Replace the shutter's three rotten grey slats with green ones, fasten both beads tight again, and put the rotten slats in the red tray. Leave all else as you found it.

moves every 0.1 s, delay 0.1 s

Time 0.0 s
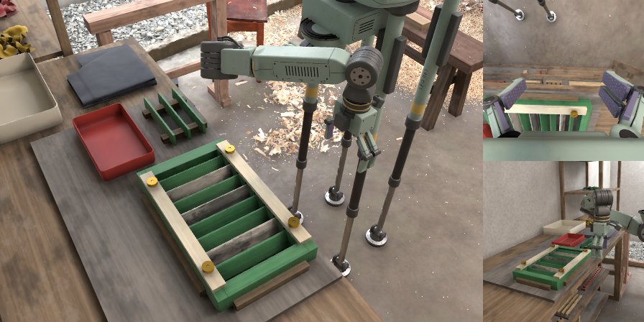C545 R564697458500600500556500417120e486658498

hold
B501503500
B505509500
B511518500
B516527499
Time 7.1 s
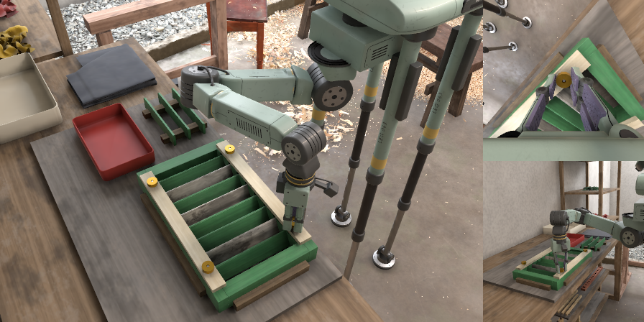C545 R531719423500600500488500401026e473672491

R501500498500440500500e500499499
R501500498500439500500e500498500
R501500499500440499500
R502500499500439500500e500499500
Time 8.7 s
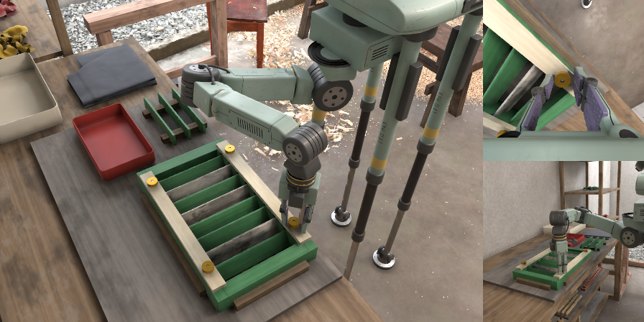C545 R532719423499600500593501464036e474671490

R500500500500561500500
R500500500500560500500
R500500500499560500500
R500500500500559500500e503486505
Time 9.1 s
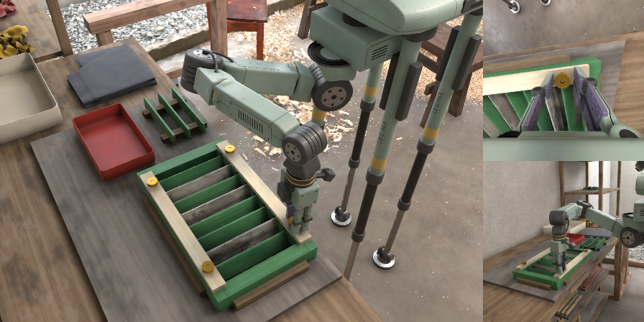C545 R532719423500600500530500405036e475662493

R500500500500560500500e501495502
R500500500500561500500e501495502
R500500500500560500500e500500500
R500500500500560500500e500498501
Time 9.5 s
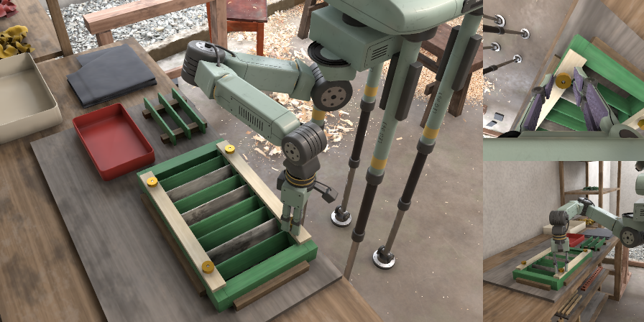C545 R532719423500600500445500416036e476658494

R500500500500560500500e499503500
R500500500500560500500e500499501
R500500500500560500500e499503500
R499500500500560500500e500498502
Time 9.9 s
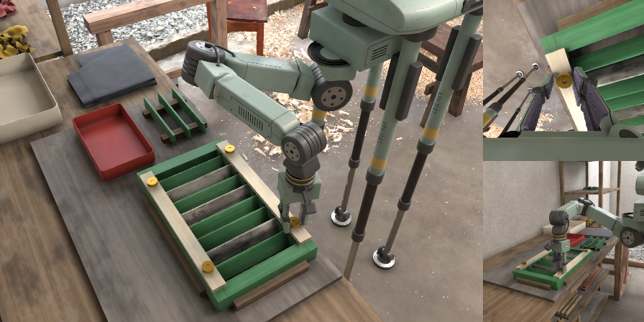C545 R532719423500600500400500490036e476658494

R500500500500560500500e500502499
R500500500500559500500e501498500
R500500500500559500500e500502499
R500500500500560500500e501498500
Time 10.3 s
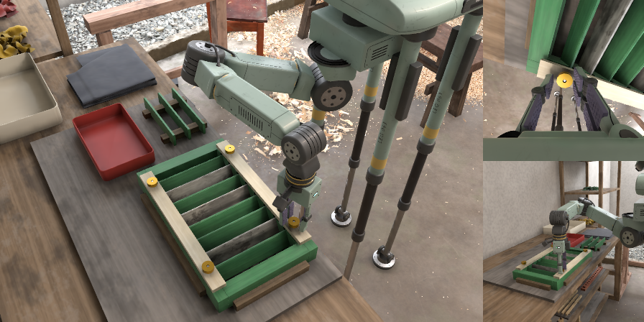C545 R532719423500600500422500563036e476658495

R500500500500559500500e500502499
R500500500500560500500e502495500
R500500500500557500465
R500500500500540500500
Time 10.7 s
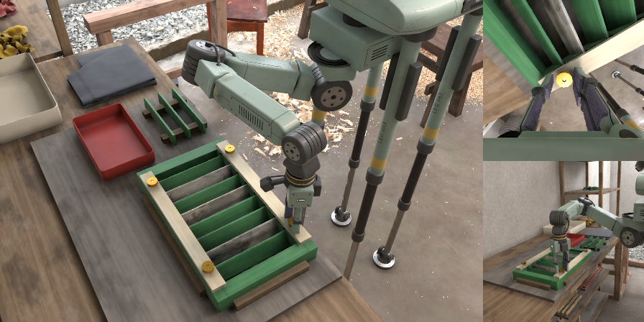C545 R532719423500600500510500599036e477658495

R500500500
R499500500500482500500
R499500500500454500500e493521495
R500500500500441500500
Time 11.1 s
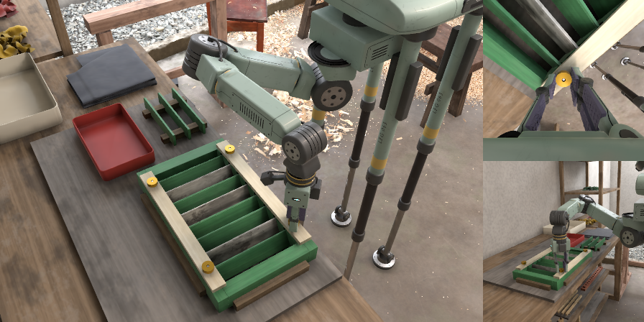C545 R532719423500600500513500599026e478654495

R500500499500441500500
R500500499500439500500
R499500499500439500500e495524494
R500500499500440500500
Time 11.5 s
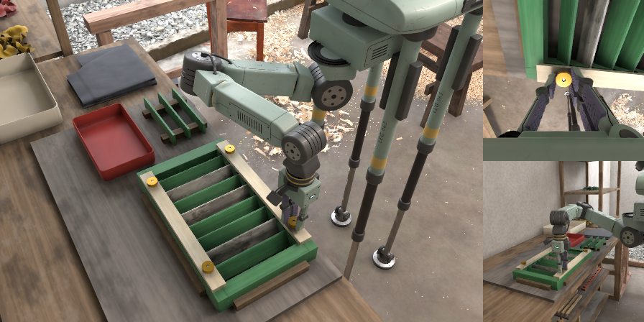C545 R532719423500600500431500572025e475664493

R500500498499439500500
R500500498499438500500e499508498
R500500498499439500500e500502499
R501500498499438500500
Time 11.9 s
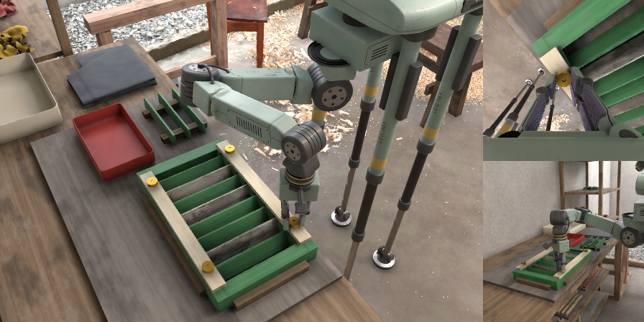C545 R531719423500600500400500503025e474671491

R501500498500439499500e500499500
R501500498500438499500
R502500498499440499500e500499501
R502500498499440499500e500498501
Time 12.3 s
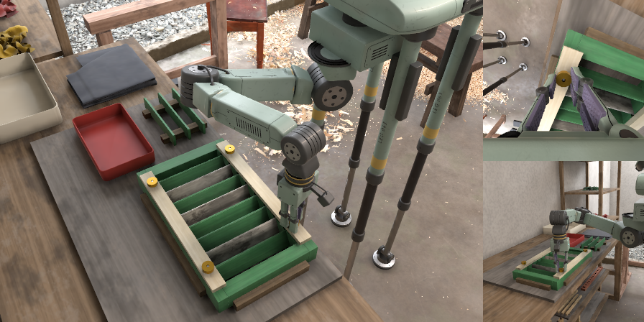C545 R531719423500600501446500416025e473672491

R502500498500439499500e500500499
R503500498500438499500e501498498
R503500499500440499500
R503500499500440499500e500499500
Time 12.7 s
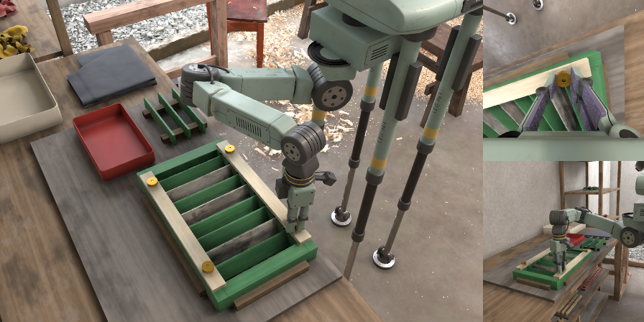C545 R531719423499600500531500405025e474671491

R503500500500439499500e500498501
R503500500500440499500
R502500500500438500500e500499500
R502500500500439500500
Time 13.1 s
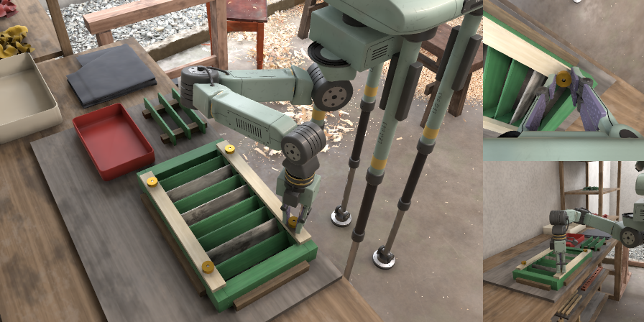C545 R531719423500600500594500466025e473673490

R502500500501444500500
R502500500501463500500
hold
hold
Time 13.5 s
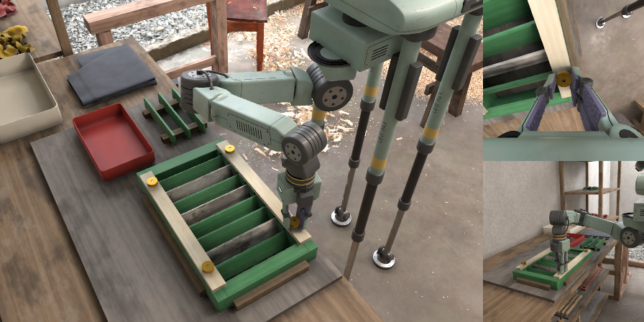C545 R531719422499600500595500530025e473675489

R501500501
R501500501500504500510
R501500501500524500500
R501500501500547500500
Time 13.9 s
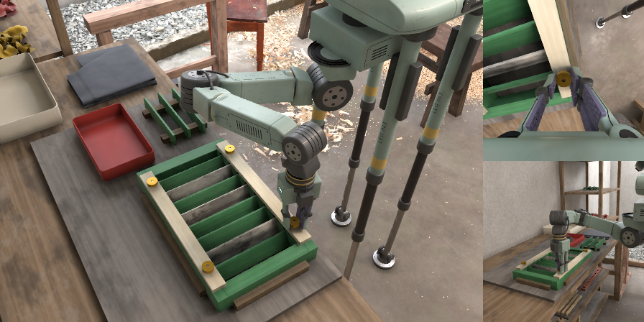C545 R531719423500600500597500524028e473675489

R500500500500558500500
R500500500500561500500e503477507
R500500500500560500500
R500500500500559500500
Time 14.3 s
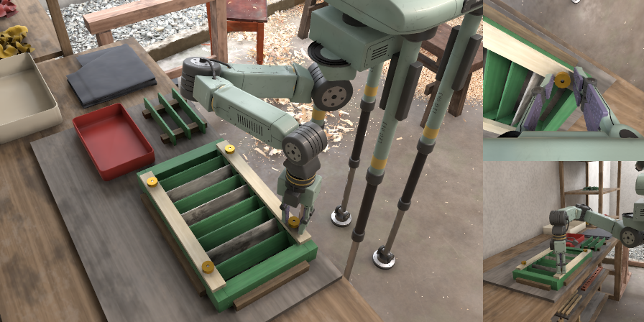C545 R532719423500600500588501452036e474667492

R500500500500561500500
R500500500499560500500e504483506
R500499500499559500500e501495503
R500500500500559499500e500499502
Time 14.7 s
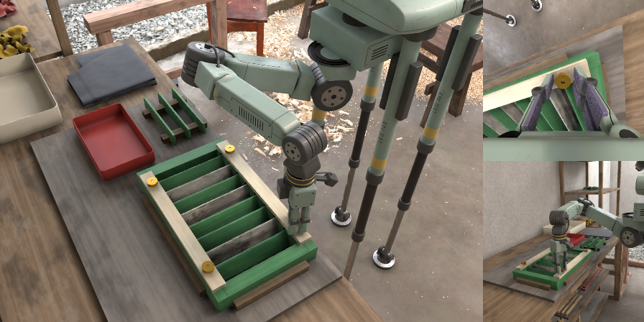C545 R532719423500600500508500400036e476658494

R500500499500560499500e499502501
R500500500500560500500e500500500
R500500500500559500500e500502499
R500500500500559500500e502495501
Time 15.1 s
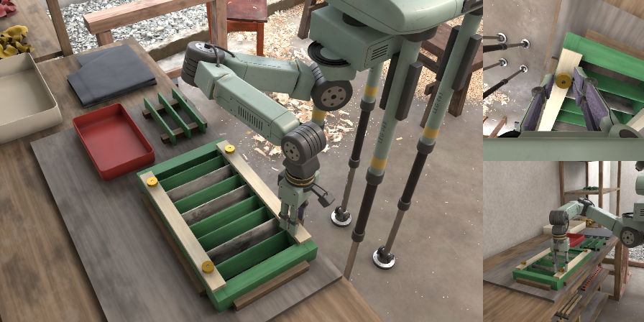C545 R532719423500600500427500431036e476658494

R500500500500559500500e500500500
R500500501500561500500e501497501
R500500500500559500500e500502499
R500500500500559500500e501498500
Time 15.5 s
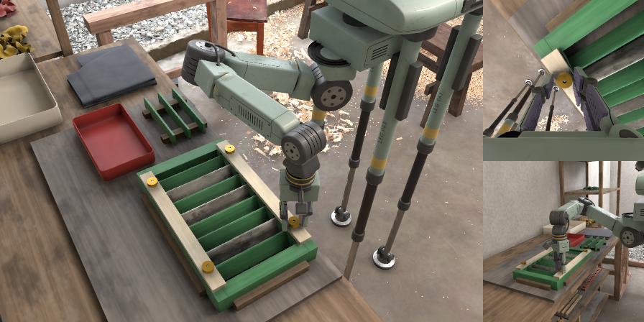C545 R532719423500600500401500512036e476658495

R500500500500560500500e499502500
R499500500500561500500e501498500
R500500500500560500500e500502499
R500500500500560500500e501497500
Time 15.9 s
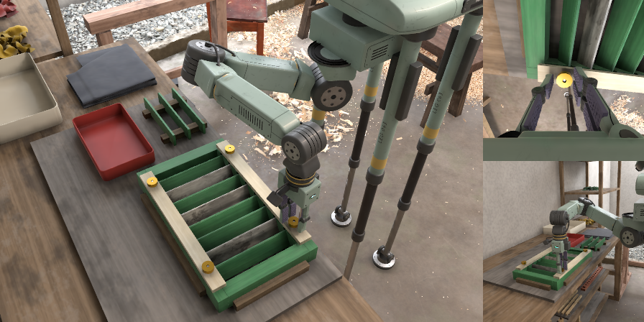C545 R532719423500600500447500585036e476658495

R500500500500560500500e499502499
R500500500500557500465e501498500
R500500500500539500500
hold
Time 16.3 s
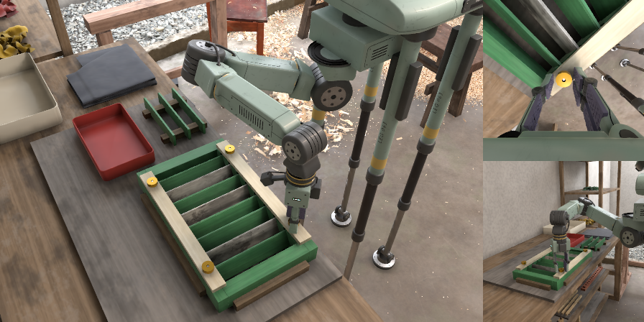C545 R532719423500600500528500596034e477657495

R500500500500482500500
R500500499500455500500
R500500499500441500500e493524494
R500500499500439500500
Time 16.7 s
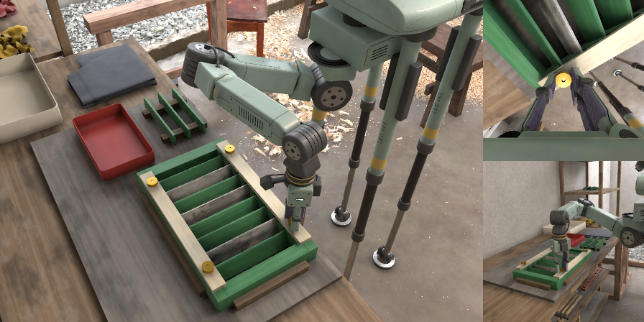C545 R532719423500600500503500600026e476659494

R500500499500439500500
R500500499500440500500e496524493
R500500499500438500500
R501500499500439500500e499508497
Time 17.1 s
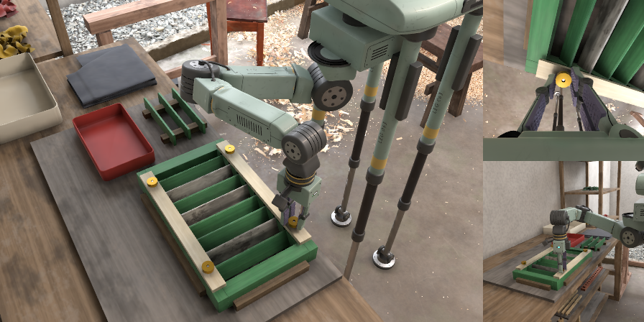C545 R531719423500600500417500556026e474669492

R501500498500438500500e500500499
R501500498500439500500e500500499
R501500498500438500500e500498500
R501500498500438499500
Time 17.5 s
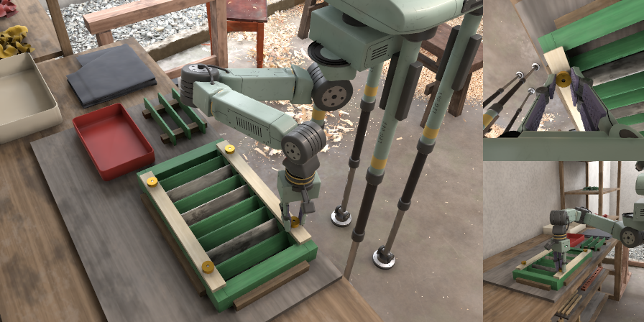C545 R531719423500600500402500481026e474671491

R501500499500439499500e500500500
R502500499500438499500e500499500
R502500499500438499500e500498501
R502500499500439499500e501498499
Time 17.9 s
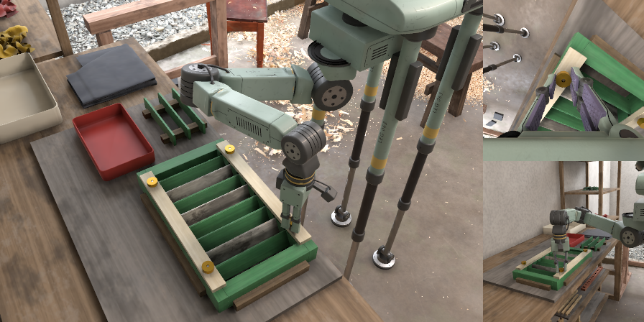C545 R531719423500600500464500407026e474671491

R502500499500438499500
R502500499500438500500e501499498
R502500499501439500500e500499499
R502500500501438500500e500502498
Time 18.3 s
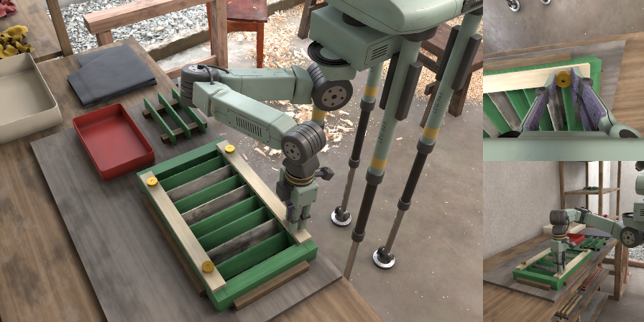C545 R531718423500600500552500414026e474671491

R502500500501440500500e501498498
R502500500500439500500
R502500500500439500500e500499500
R501500500501443500500e501494500
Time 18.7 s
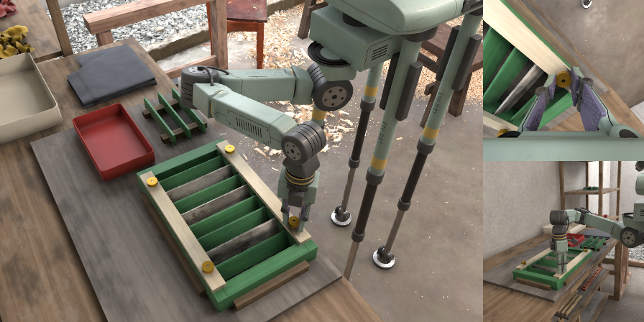C545 R531718423500600500599500487026e473672491

R501500500500463500500
R501500500500486500500
hold
hold
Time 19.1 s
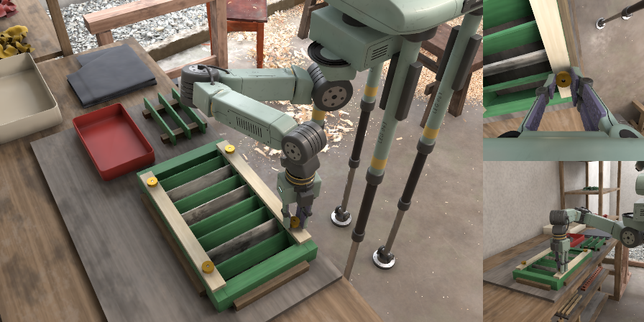C545 R531718423500600500595500530026e474672491

R501500500500525500510
R501500500500550500500
R501500500500559500500
R500500500500559500500
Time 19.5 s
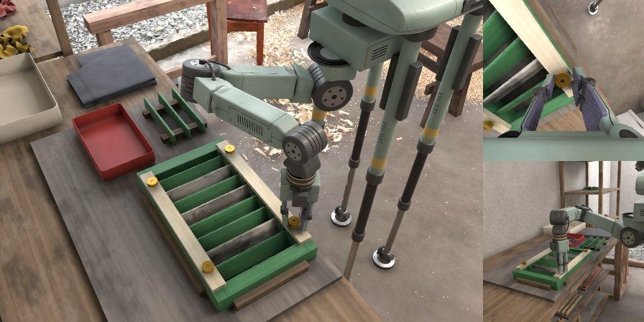C545 R532718423500600500599500484035e474668491

R499500500500560499500
R499500500500560500500
R500500500500560500500e503488504
R500500500500560500500e502492503
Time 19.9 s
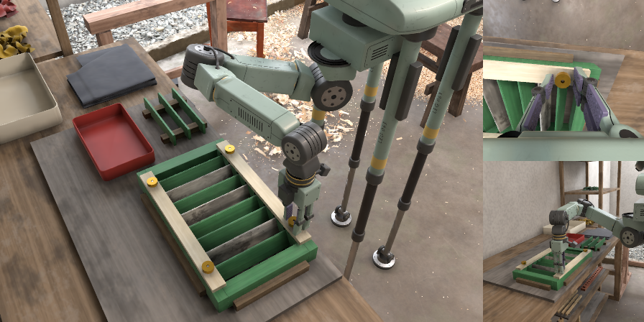C545 R532719423500600500550501413036e476660494

R500500500500559500500e499502500
R500500500500560500500e500500500
R500500500500561500500e499503500
R500500500500560500500e500499501
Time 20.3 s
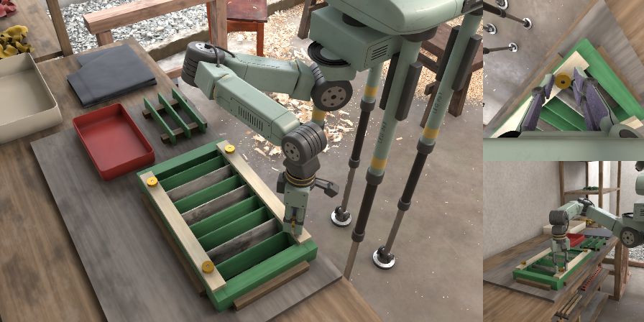C545 R532719423500600500464500407036e476658494

R500500500500559500500e499502500
R500500500500560500500e500499501
R500500500500560500500e501498501
R500500500500559500500e501498501
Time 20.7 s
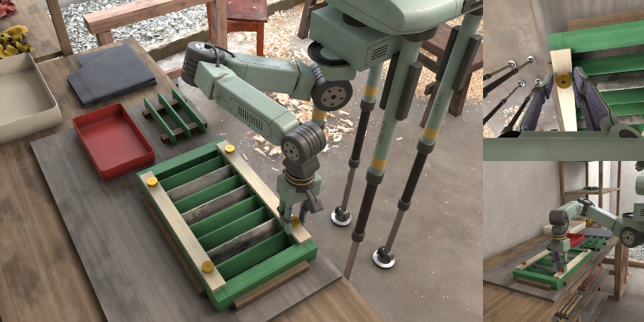C545 R532719423500600500405500469036e476658494

R500500500500560500500e500500500
R500500500500560500500e500499500
R500500500500561501500e500499500
R500500500500560501500e500500500
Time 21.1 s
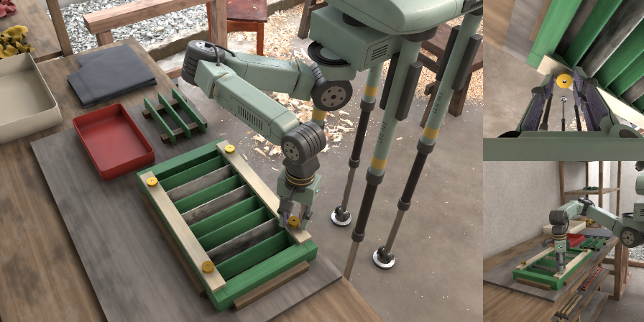C545 R532719423501600500410501544036e476658495

R500500500500559500500e498505499
R500500500500560500500e499501500
R500500500500559500500e503492501
R500500500500556500465e501498500
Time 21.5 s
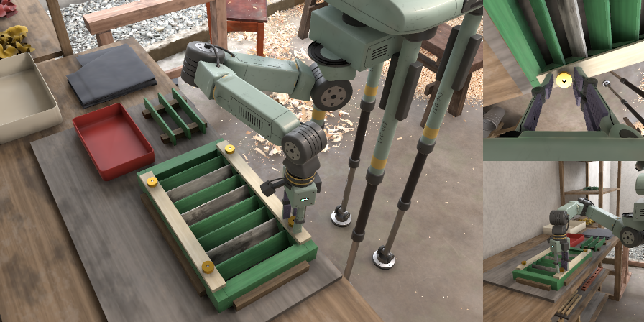C545 R532719423500600500489500599036e476658494

R500500500500539500500
hold
R500500500500482500500e497510498
R500499500500455500500
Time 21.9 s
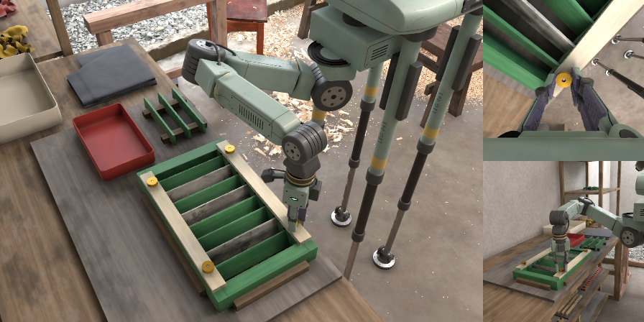C545 R532719423500600500530500595027e477657494

R500499500500442500500
R501500500500439500500e495522494
R501499500500440500500
R500499500500439500500
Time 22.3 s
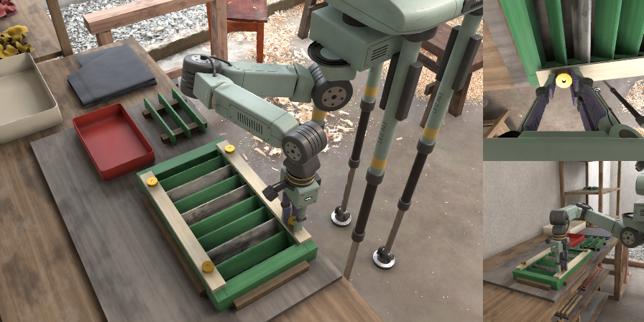C545 R532719423500600500449500586026e475666492

R500499500500440500500e498513497
R500499499500440500500e499505499
R500499499500440500500
R500500499500439500500e500499500
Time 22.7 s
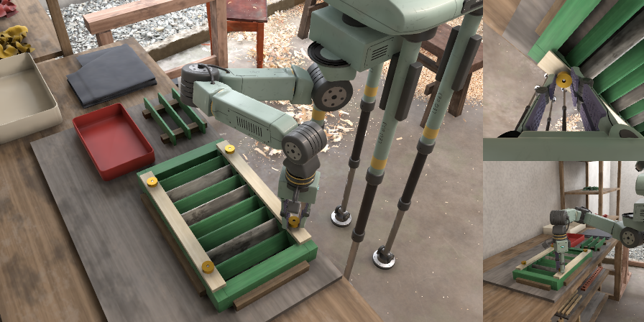C545 R532719423500600500401500514026e474671491

R500500499500439499500e500498501
R501499499500440499500e500502499
R501499499500440500500e500499500
R501499499500438499500
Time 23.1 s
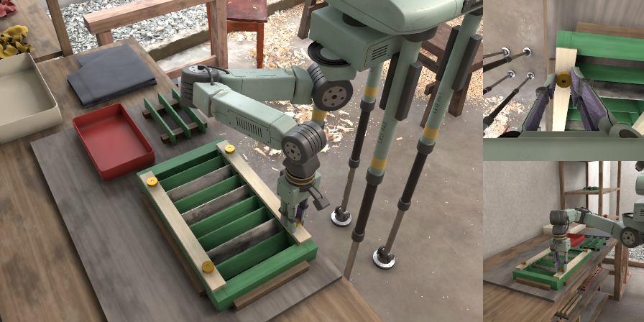C545 R531719423500600500428500431026e474672491

R501499498500440499500e500496501
R501499498500441499500
R501499499500440499500e501498499
R501499499500439499500e501497500
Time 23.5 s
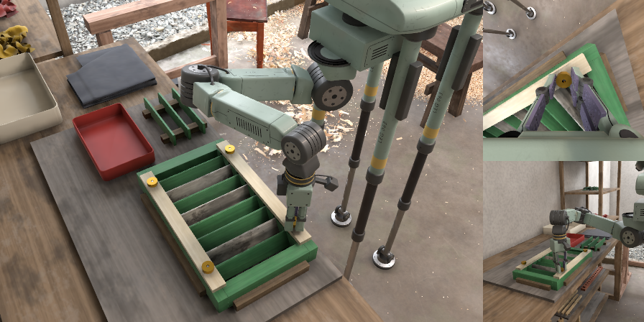C545 R531719423500600500509500400026e474672491

R502499499500440500500e500500499
R502499499500438500500e501497499
R502499499500439499500
R502499499500438499500e501498499
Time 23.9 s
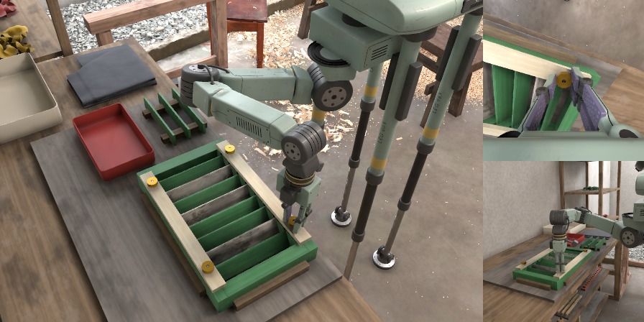C545 R531718423499600500584500445026e474671491

R502499499500439500500e501496499
R502500500500444500500
R502500500500465500500
hold
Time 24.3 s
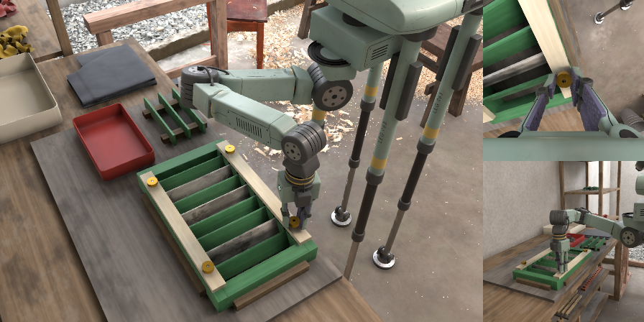C545 R531718423499600500597501525026e474672490

hold
hold
R502500500500525500510
R502500500500549500500
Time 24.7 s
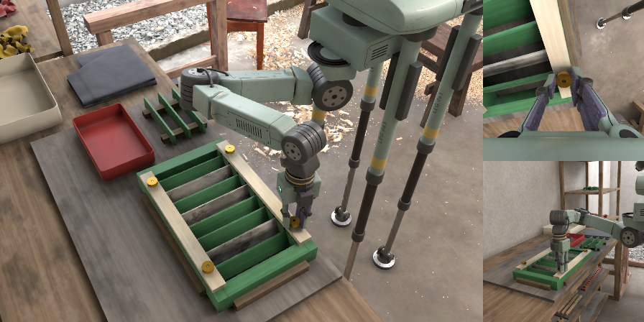C545 R531718423499600500596501527026e473673490

R502500500500560500500
R500499500500560500500e504476507
R499500500500560499500
R500500500500560499500
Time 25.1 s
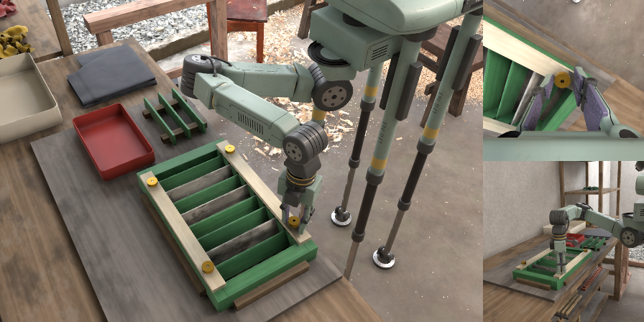C545 R532718423499600500583501444036e475665492

R500500500500560500500
R500500500500559500500e502491503
R500500501500560500500e501496502
R500500500500560500500e499503500
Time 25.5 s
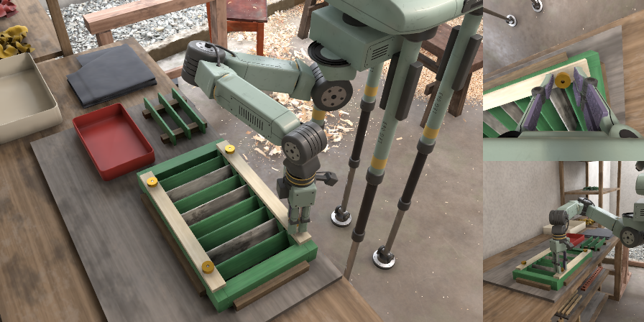C545 R532718423500600500508500400036e476658494

R500500500500560500500e501498501
R500500500500561500500e499502500
R500500500500561500500e500498501
R500500500500559500500e499503500
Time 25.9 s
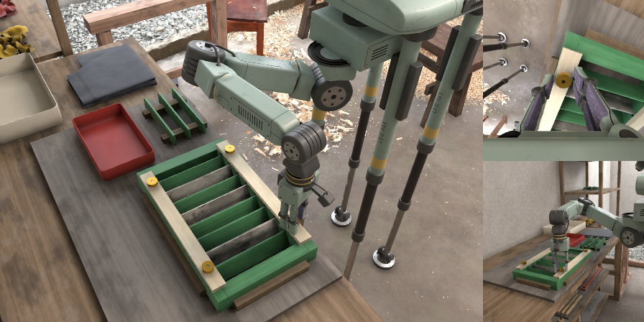C545 R531718423500600500436500423036e476658494

R500500500500560500500e501498501
R500500500500561500500e499503500
R500500500500560500500e501497500
R500500500500560500500e500502499
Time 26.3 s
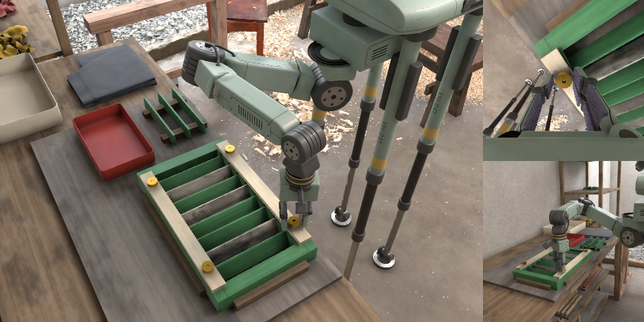C545 R532718423500600500400500501036e476658495

R500500500500560501500e500501499
R500500500500559500500e499504499
R500500500500559500500e501496501
R500500500500560500500e500500500
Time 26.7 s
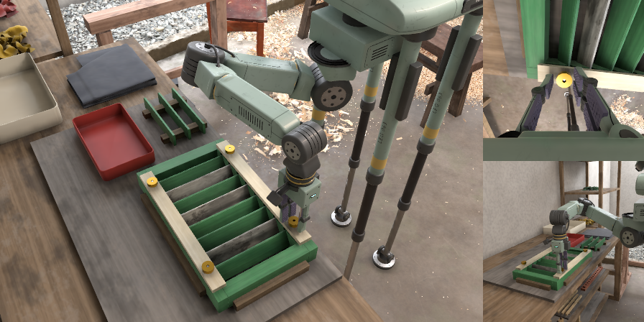C545 R532718423500600500438500579036e476658494

R500500500500559500500e501497500
R500500500500556500464
R500500500500538500500
hold
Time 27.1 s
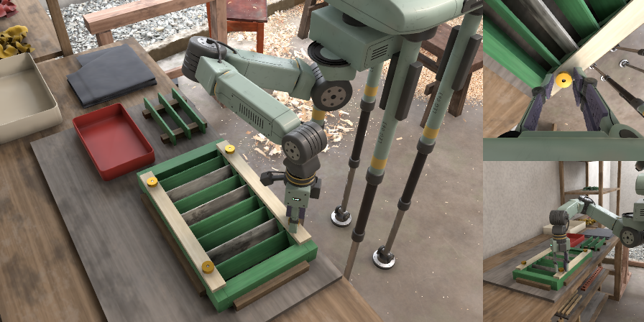C545 R532718423500600500527500596033e477655495

R500500500500482500500
R500500500500455500500e493521495
R500500500500442500500
R500500500500439500500
